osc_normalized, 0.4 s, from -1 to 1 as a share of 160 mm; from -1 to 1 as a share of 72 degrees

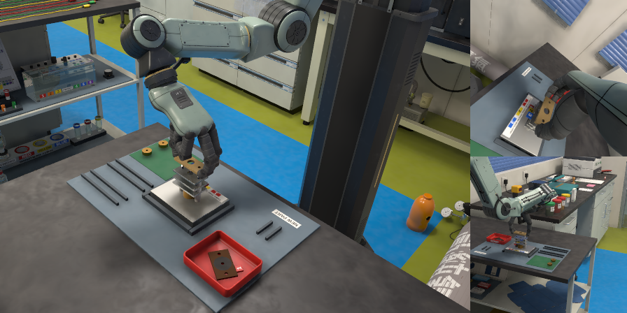R 579 11 122, 0 0 -100, -5 100 0, 67, tips 20 12 149, 31 98 150, 8 98 150, -13 52 68. Base. Camera 1066 585 641, -61 -57 -56, -71 70 8

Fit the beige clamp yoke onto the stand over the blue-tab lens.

[0.003, 0.001, -0.015, 0.000, 0.000, 0.000, 0.09, 0.000, 0.000, 0.000, 0.000, 0.000, 0.000, 0.000, 0.000, 0.000, 0.000, 0.000, 0.000, 0.000, 0.000, 0.000]
